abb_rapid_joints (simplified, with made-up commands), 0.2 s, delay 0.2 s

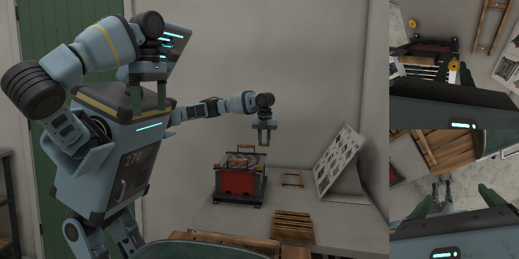R joints 160 54 -90 110 -47 115 -114, 325 -266 442, 0 0 -100, 0 -100 0, 110. L joints 114 74 -82 92 91 -101 109, 467 497 195, 0 0 -100, 100 1 0, 27. Torso joints 450. Base. Camera 772 -968 532, -41 90 -18, 91 41 -2
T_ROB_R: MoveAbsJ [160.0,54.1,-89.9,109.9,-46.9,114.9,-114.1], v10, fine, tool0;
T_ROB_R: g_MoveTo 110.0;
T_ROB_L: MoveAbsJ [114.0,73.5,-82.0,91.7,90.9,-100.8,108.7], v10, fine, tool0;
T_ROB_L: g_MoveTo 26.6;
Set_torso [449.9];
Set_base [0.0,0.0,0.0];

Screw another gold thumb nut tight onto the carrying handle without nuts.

T_ROB_L: MoveAbsJ [111.1,74.1,-82.6,92.5,90.3,-97.5,108.8], v60, fine, tool0;
T_ROB_L: g_MoveTo 0.6;
